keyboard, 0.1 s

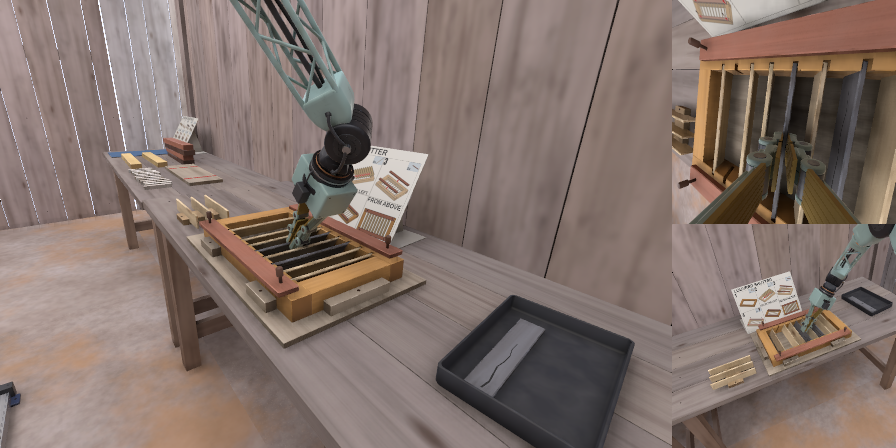R -93 334 800, -35 82 46, 50 58 -65, 6. Camera 388, 1 34 94, 100 -3 0

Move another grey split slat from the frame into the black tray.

> d1 r3 s3 x6
